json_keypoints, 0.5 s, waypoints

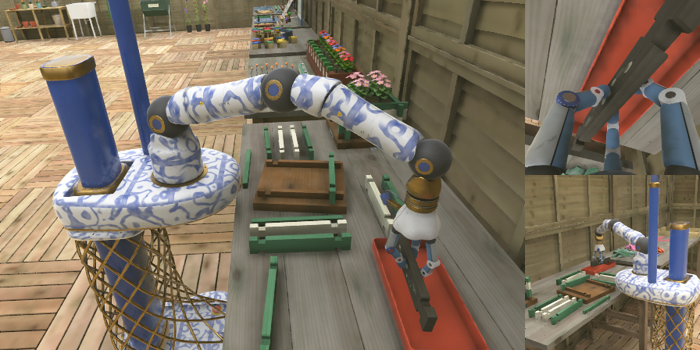R 611 -314 86, -1 0 -100, 100 -5 -1, 31, tips 0 -12 147, 24 16 146, -25 15 147. Base. Camera 321 -915 661, -2 87 -49, 100 0 -5
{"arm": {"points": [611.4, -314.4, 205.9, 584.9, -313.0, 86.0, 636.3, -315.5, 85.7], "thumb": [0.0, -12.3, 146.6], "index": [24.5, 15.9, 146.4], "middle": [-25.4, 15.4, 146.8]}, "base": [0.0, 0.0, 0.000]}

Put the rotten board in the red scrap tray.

{"arm": {"points": [616.1, -312.7, 194.9, 597.5, -312.1, 74.9, 634.0, -313.6, 74.8], "thumb": [0.0, 0.5, 140.5], "index": [25.4, 8.3, 145.6], "middle": [-23.7, 6.6, 145.3]}}
